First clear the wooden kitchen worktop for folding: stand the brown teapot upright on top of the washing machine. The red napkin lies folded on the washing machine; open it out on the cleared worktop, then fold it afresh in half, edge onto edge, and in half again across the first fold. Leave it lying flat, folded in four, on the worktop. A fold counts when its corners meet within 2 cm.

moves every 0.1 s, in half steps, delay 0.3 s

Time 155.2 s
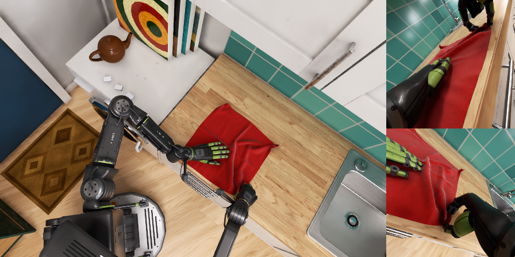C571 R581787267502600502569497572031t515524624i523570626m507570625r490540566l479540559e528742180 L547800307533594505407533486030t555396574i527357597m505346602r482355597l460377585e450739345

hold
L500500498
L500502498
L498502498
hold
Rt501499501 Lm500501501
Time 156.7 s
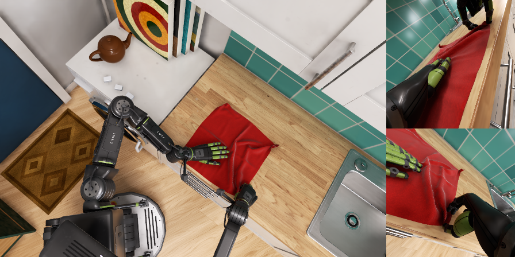C571 R581787267502600502569497572031t515524625i523570626m507570625r490540566l479540559e528742180 L547802307533594505407533486030t555396574i527357597m504346601r482355597l460377585e450739345

L500502498
L500504498
Rt501498500 L498504498m500503503
Li500500501m500503504
Lm501504504
Lm501504505
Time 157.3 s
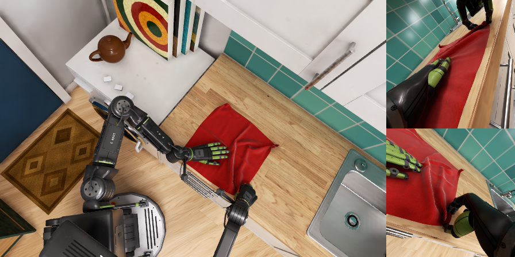C571 R581787267502600502569497572031t515524624i523570626m507570625r490540566l479540559e528742180 L547802307533594505407534486030t555396574i527356596m504345600r482355597l460377585e450739345

Lr500501501
Li500501502m500505505
L500504498m500505506r500501500
L500506498
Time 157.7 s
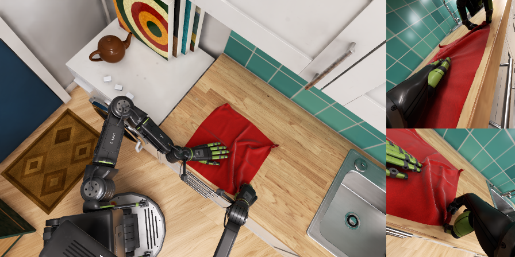C571 R581787267502600502569497572031t515524624i523570626m507570625r490540566l479540559e528742180 L547802307534594505407534486031t555396574i527356596m504345600r482355597l460377585e450739345

Rt501497501 L498506498i499504504
Li500501500m501506506
Li500501500
Li500500499
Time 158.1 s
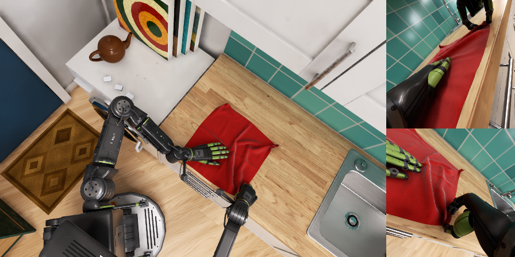C571 R581787267502600502569497572031t515524624i523570626m507570625r490540566l479540559e528742180 L547802307534594505407535486031t555396574i527356597m504345601r482355597l460377585e450740345

R500506496 Li500500499m501505506
R502504494 Li500500498
R506504490 Li500500498
R510504484 Li500500497
R512504480 Li500499496
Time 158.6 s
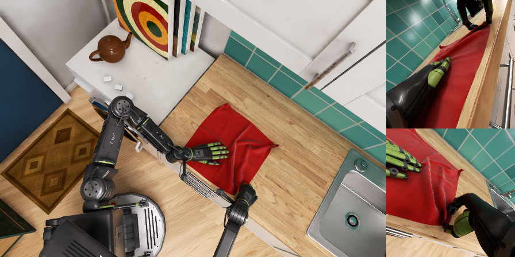C571 R581787267502600502569497572031t515524624i523570626m507570625r490540566l479540559e528742180 L547802307535594505407535486030t555396574i527357598m504346601r482356597l460377585e450740345

R512504480t498498501 Li500499496m500506506
R512504480t497498500 Li500500499
R514504480 Li500499501m500507507
R512504482t497498500
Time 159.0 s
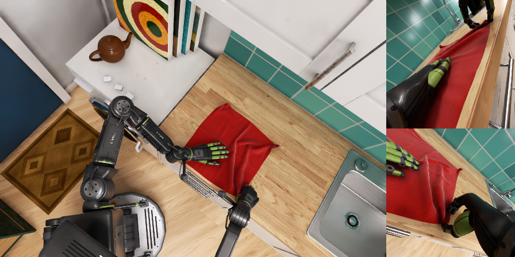C571 R583787265502600502569497572032t517523625i523570626m507570625r490540566l479540559e529742179 L547802307535594505407535486030t555396574i527357596m505346601r482356597l460377585e450740345

R508504486t497499500 Li500501502m500507508r500500501
R504504490 Lm500508508
Rt497499500
Lm500508509
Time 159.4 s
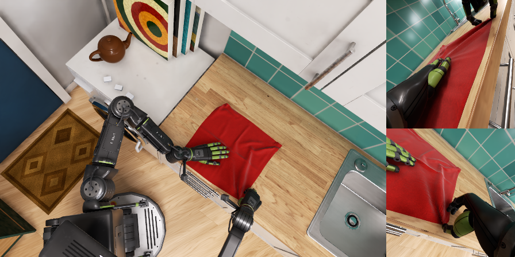C571 R585787262502600502569497572032t516523625i523570626m507570625r490540566l479540559e529742177 L547803307534594505407535486031t555396574i527355595m505346600r482355597l460377585e450740345

Li500500501
Rt498499500 Lm500508509
hold
Rt498500500
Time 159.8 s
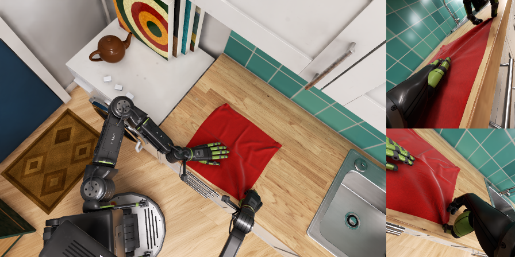C571 R586787261502600502569497572032t515523625i523570626m507570625r490540566l479540559e529742177 L547803307534594505407535486030t555396574i527356596m504346601r482355597l460377585e450740345

Lm500509509
R502504492
R502502488 L498504498
R502500484 L498502498
R504490484 L498494500m500509509
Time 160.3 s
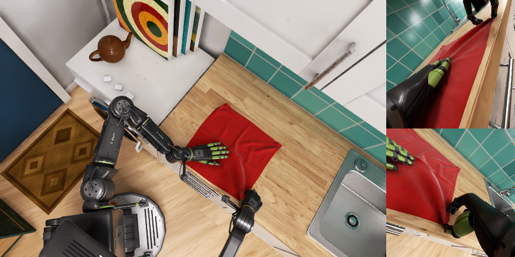C571 R586787261502600502569497572032t515523624i523570626m507570625r490540566l479540559e529742177 L547802307535594505407535486030t555396574i527356597m504346601r482355598l460377585e450740345

R504476484t499498500 L498480504
R494462492t501499500 L496468512
R482456504500498500500t502500500 L494458520498498504500m499504504
R466460520500494500500 L490458532498496502500m500497497
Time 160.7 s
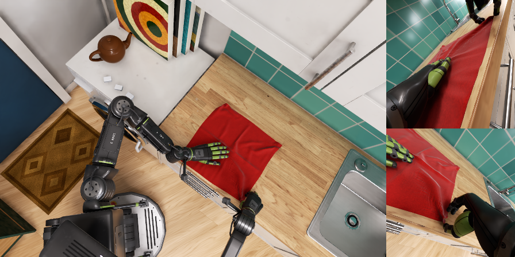C571 R587787259502600502569497572031t513524624i523570626m507570625r490540566l479540559e530742174 L547802307534594505407534486030t555396574i527356597m505348603r482355598l460377585e450739345

R446474536500490500500 L484468544500492500500m500493493
R432484551500488500500 L478480552500488502500m500493493
R424490559500488500500 L476486556500488502500
R420492561500488500500 L476488556500488500500m500498498
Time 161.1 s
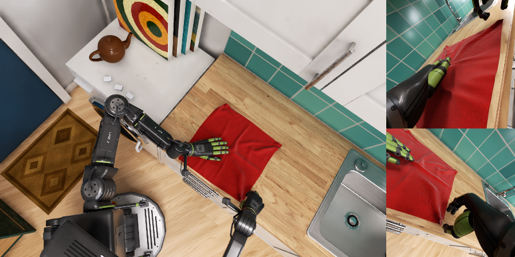C571 R583779260502600502568497574032t515523624i523570626m507570625r490540566l479540559e530738174 L546794312532595505407532485026t555396574i527356597m504354609r482355598l460377585e444739345

R418492559500488500500 L474488556500488500500
R420494557500486500500 L474490558500488502500
R424496557500486500500 L474490556502488502500
R428500555500488500500 L476496554502490500500
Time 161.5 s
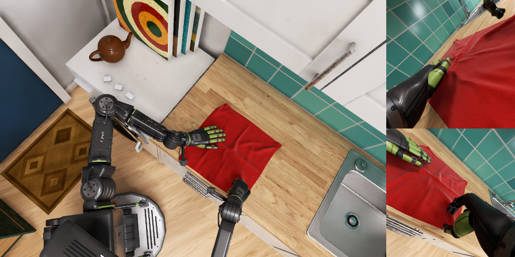C571 R567777273502600502561497580032t515523624i523570626m507570625r490540566l479540559e528735179 L542791325531595507408532476030t555396574i527356597m504347602r482355598l460377585e434741346

R436508548500490500500 L476506552500494500500
R446518540502490502500 L478514546500496500500
R456526532502490502500 L480520542
R466524522500492500500 L484520532
